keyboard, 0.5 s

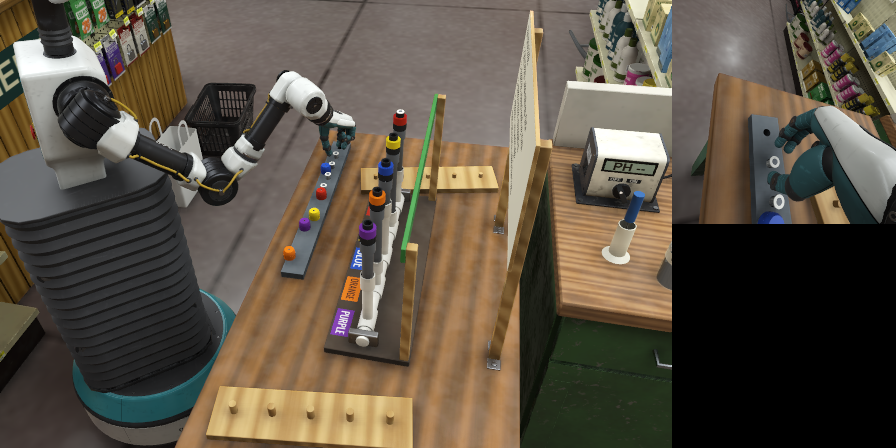R -31 856 1302, 0 100 0, 69 0 73, 31, tips 15 24 125, 24 69 125, 7 70 125, -10 40 66, -22 39 59. Base. Camera 906, -2 65 76, 100 3 0

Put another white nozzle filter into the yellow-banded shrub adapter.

> f14 w1 x13 thumb 0 6 0 index 0 -6 0 middle 0 -7 0
